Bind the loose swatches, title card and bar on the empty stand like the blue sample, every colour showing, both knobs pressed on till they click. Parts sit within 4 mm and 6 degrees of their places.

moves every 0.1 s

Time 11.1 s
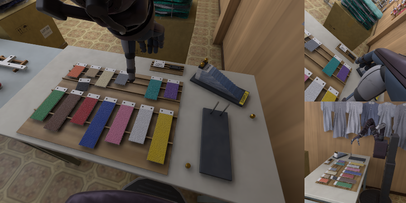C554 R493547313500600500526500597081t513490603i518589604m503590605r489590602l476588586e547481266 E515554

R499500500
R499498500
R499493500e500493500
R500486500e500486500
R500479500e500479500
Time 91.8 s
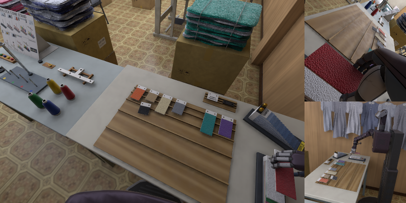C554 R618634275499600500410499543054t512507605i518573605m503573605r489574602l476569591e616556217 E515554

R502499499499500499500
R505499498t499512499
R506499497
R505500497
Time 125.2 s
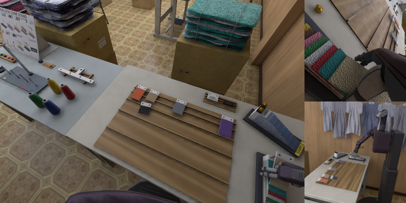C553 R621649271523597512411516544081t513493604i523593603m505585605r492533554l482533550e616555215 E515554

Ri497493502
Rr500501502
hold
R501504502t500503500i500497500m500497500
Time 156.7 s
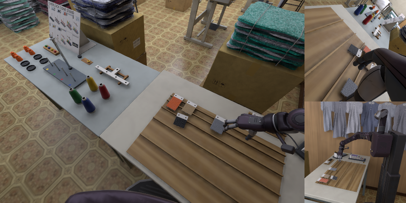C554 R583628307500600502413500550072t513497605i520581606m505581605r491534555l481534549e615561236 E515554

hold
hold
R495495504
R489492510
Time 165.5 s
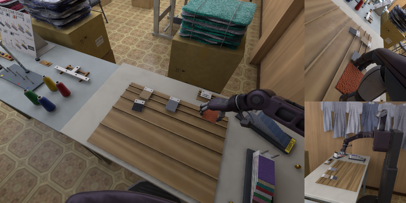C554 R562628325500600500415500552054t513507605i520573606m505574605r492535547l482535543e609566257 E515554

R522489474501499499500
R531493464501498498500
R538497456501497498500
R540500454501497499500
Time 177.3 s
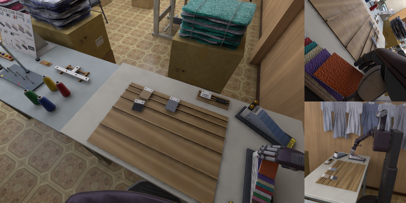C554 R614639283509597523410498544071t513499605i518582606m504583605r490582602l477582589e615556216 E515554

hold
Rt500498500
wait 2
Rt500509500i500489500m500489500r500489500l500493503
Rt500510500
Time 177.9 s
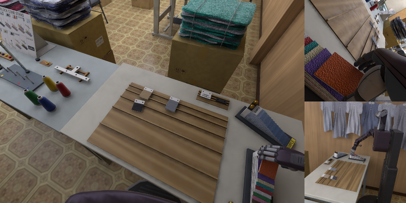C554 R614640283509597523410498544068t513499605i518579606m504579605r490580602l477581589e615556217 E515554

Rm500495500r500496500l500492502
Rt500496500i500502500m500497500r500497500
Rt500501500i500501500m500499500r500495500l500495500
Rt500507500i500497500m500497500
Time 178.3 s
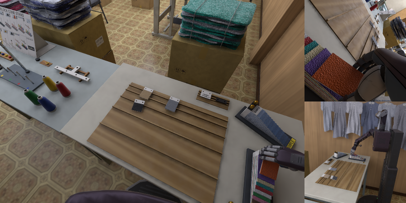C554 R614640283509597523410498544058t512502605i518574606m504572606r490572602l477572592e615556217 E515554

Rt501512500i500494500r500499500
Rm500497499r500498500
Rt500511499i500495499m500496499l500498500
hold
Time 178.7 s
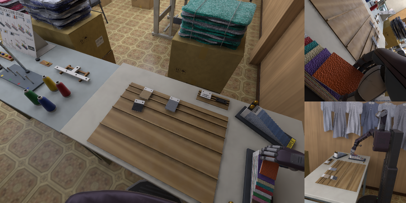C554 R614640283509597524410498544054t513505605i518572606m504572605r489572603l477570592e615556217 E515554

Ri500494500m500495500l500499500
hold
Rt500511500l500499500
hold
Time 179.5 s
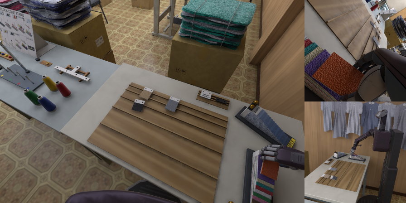C554 R614639283508598518410499544053t513505605i518571606m504570606r489571603l477569592e616557218 E515554

R500496502488501502500
R499496502487501502500
R500497502487501502500t501509500i500492500m500494500l500498500
R500497502487500502500t501506500i500494500m500495500
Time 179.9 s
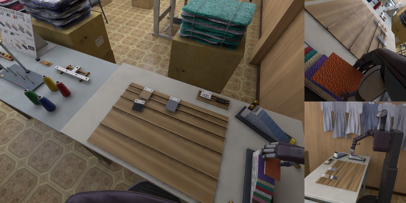C554 R614638283505600501410504544045t512510604i518569605m504568605r489570603l477569591e616559222 E515554

R500497502488500501500t501504500i500496500m500496500
R500498501492500501500t501503500i499497500m500498500
Rt501502500
Rt501501500i499498500
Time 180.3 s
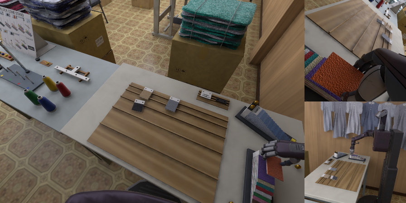C554 R614637283503599489410508543045t512510605i518568605m504566606r489570603l477568591e616560226 E515554

Rt501500500i500498500
hold
R500497499t500499500
R500492499
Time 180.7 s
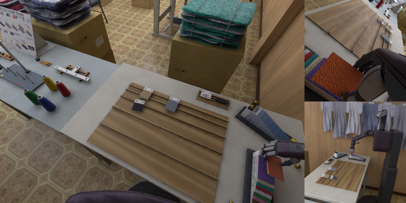C554 R614636283503599489410508543045t513510605i518568605m504566606r489570603l477568591e616560226 E515554

R499491499i500499500
R499493500t500498500i500503500m500505500r500501499l500505500
Ri500504500m500505499
hold
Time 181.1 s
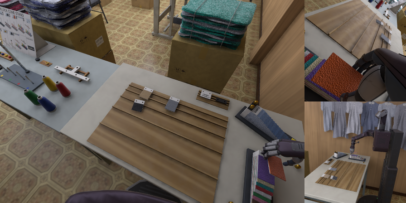C554 R614634283503599489410508543051t513508605i518571605m504572606r489572602l477572591e616559225 E515554

Ri500502500m500501499
Ri500500499
Ri500499500m500499500
hold
R497500503498502501500
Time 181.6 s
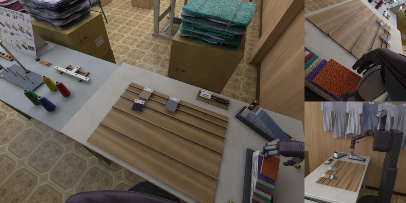C554 R614634283503599489410508543051t513508605i518571605m504571605r489571602l477573591e616559225 E515554

R496500507497503503500
R496500509496504504500
R496500508496504504500
R497502505497503502500
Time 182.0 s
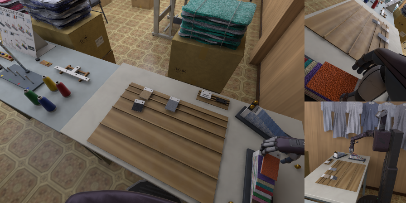C554 R613634286498599484412506547051t513508605i518570605m504571605r489571602l477573591e616561228 E515554

R497503503498502501500
R498505501
R499505500
R499506500
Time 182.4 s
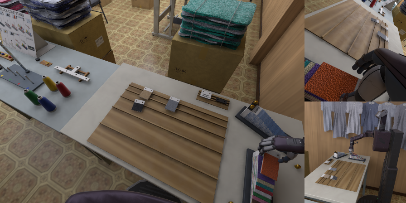C554 R612636287497598483413506549051t513508605i518570605m504571605r489571602l477573591e615562230 E515554

R499505500500500500500
R499503500
hold
hold
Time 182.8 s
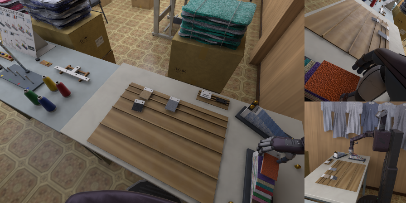C554 R612638287496598483413506549051t513508605i518570605m504571605r489571602l477573591e615563231 E515554

R499494500
R499490500
R499491500
hold
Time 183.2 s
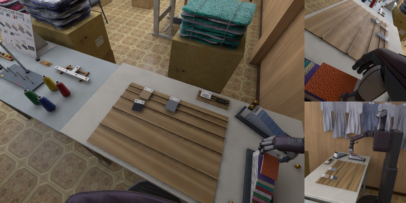C554 R612635287497598483413506549051t513508605i518570605m504571605r489571602l477573591e616562230 E515554

hold
hold
R499499499502500500500t500489500i500511500m500511500r500510500l500509498
R499499498503500500500
R500500498504500500500r500509500
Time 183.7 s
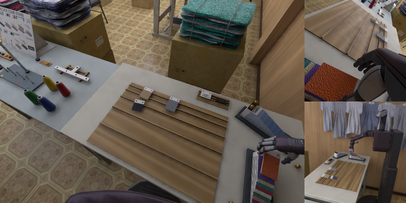C554 R613635286496599485413504549069t513499605i518580606m504580605r489580602l477581589e616562229 E515554

R500500498505500499500l500502499
R499500498505499499500
R499500498505499500500
R500500498505499500500
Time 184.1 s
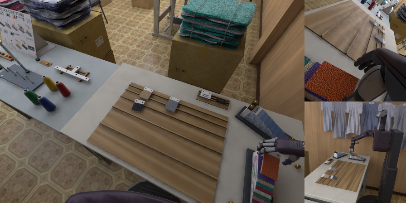C554 R613635286497600492412501548072t513497605i518581605m504582605r489582602l477581590e616561226 E515554

R500500498505500500500
R500501497505500499500
R499500497505500500500
R499500498505499500500
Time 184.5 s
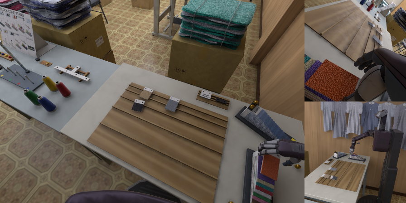C554 R613635285497600499412498548072t513497605i518581605m504582605r489582602l477581590e616560223 E515554

R499500498505499500500
R500501498504500499500
R500500498504500499500
R500500498505500500500
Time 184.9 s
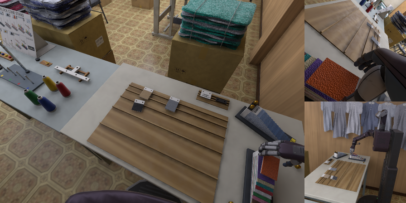C554 R613636284498600505412496547072t513497605i518581605m504582605r489582602l477581590e616559221 E515554

R500500497505499500500
R500501498505499500500
R499500498505500499500
R499500498504500499500
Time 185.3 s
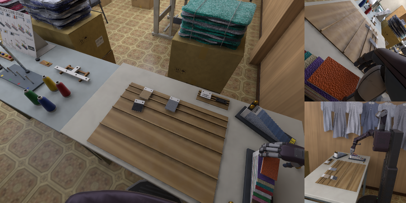C554 R614636284498599512412493547072t513497605i518581605m504582605r489582602l477581590e616558219 E515554

R500500497504500500500
R500501498505499500500
R500501498505499500500
R499500498505499499500
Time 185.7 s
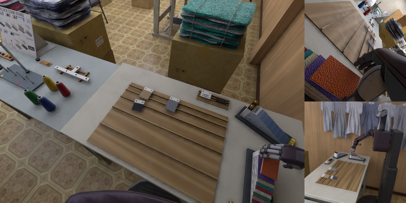C554 R614636283498598518411490545072t513497605i518581605m504582605r489582602l477581590e615557218 E515554

R499500498505500499500
R500500498505500500500
R500501498504500500500
hold
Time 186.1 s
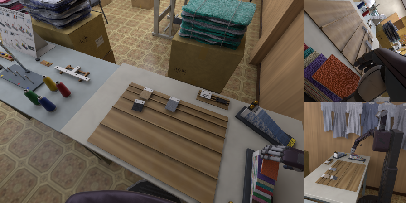C554 R614637282499597524411488544072t513497605i518581605m504582605r489582602l477581590e615556216 E515554

hold
R499499500
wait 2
R499506502501500500500
R499512503
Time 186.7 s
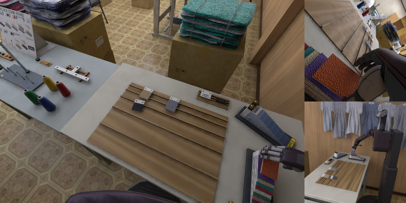C554 R614638283499597525411487544072t513497605i518581605m504582605r489582602l477581590e615556217 E515554

R498510503
R499504502
R499500500500500500500
hold
hold
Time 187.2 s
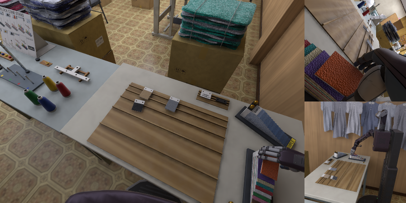C554 R614640283498597525411487544072t513497605i518581605m504582605r489582602l477581590e615558218 E515554

hold
Rt500505500i500495500m500494500r500493500l500495502
Rt500503500i500499500m500499500r500494500l500497501
Rt500506500i500497500m500498500r500495500l500497501
Ri500496500m500495500r500494500l499496501
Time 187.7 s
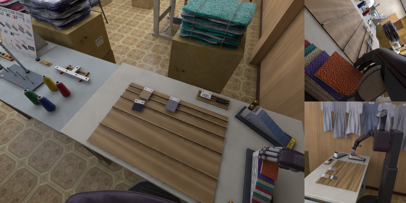C554 R614640283498597525411487544065t513502605i518578605m504579605r489576602l478575592e615558218 E515554

Rm500495500
Rt500503500i500496500m500495500
Rt500504500i500496500m500495500r500499500
Ri500496500
Rt500502500i500499500m499500500l500501499
Rt500507500i500498500m500499500r500498500l500501499
Rt500512500i500496500m500498500l499501499
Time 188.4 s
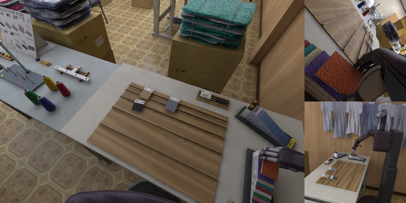C554 R614640283498597525411487544056t513505605i518573605m503573605r489573602l478569593e615558218 E515554

Ri500495500l499502498
Rt500512500i500493500m500495500l499501498
Rr500497500
hold
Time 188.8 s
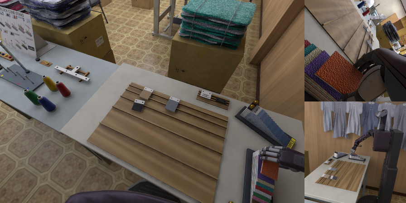C554 R614640283498597525411487544054t513506605i518572605m503573606r489573602l477569592e615558218 E515554

Rm500496499
Rt501512499
hold
hold
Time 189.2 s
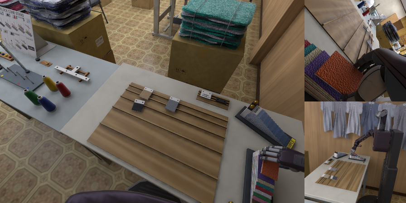C554 R614640283498597525411487544054t513506605i518572606m503572605r489573602l477569591e615558218 E515554

hold
R499498501496500500500
R499497501492500499500
R499497502490500498500
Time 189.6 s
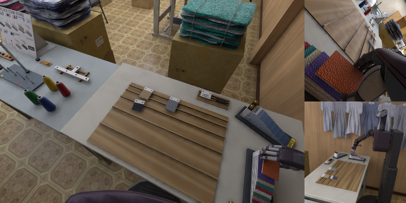C554 R614639283499598519411491545054t513506605i518572606m503572605r489573602l477569591e615558219 E515554

R499497502490499498500
R499497502490499498500
R499497501490500498500
R499498501
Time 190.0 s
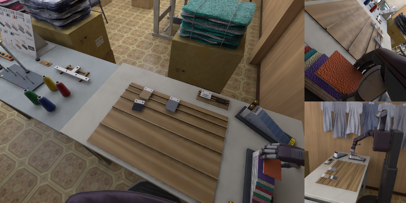C554 R614638283502600506411499545054t514506605i518572606m503572605r489572602l477569591e616559221 E515554

R499499501497500499500
Rt499512500
R499500500500500500500
hold
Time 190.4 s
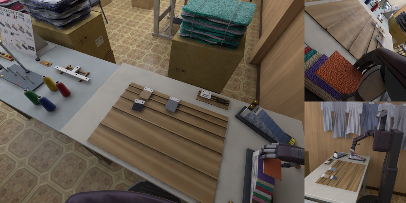C554 R614638283502600505410500544054t513506605i518572606m503572605r489572602l477569591e616559222 E515554

hold
R499500500499499500500
R499501501
R499503501499499500500
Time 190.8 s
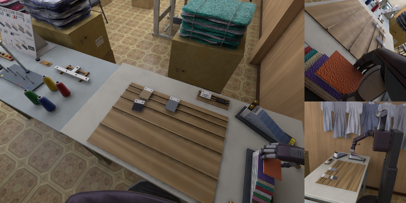C554 R614639283502600504410500544054t513506605i518572606m503572605r489572602l477569591e616560222 E515554

R499506500
R499511500
R499515500
R499515500
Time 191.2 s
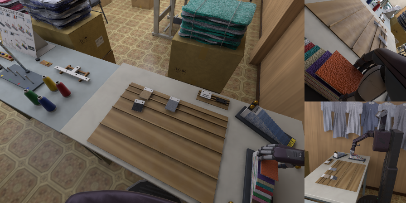C554 R614644283502600503410500543054t513506605i518572606m503572605r489572602l477569591e615562224 E515554

R499512500
R499507500t498512499r501498500
hold
R499500500500500499500
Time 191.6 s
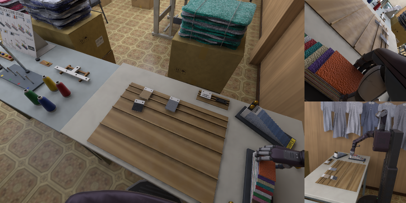C554 R614646283502600503410500543054t512506605i518572605m503572605r490572602l477569591e615564225 E515554

hold
hold
hold
Rt500506500i500497500m500498500r500499500
R499499500t500501500i500500501m500499500r500499500
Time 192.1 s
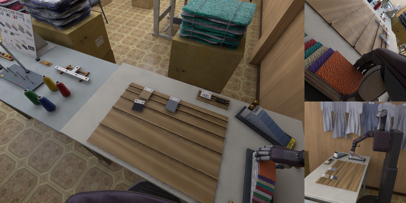C554 R614646283502600503410500543055t513505605i518572605m503572605r490573602l477569591e615564225 E515554

R500498500t500498500i500502500m500502500r500502500l500502500
R500496501t500496500i500504500m500504500r500505500l500505500
R499487501t500490500i500511499m500511500r500511500l500511498
R498478500t500490500m500510500r500510500l500511497
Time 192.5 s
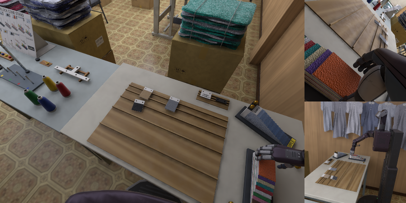C554 R614643283502600504410500543070t513498605i518580606m503580605r490580602l477577591e615562224 E515554

R497472500t500494500
R495472503i500502500l500504498
R485478514l500503499
R473486525
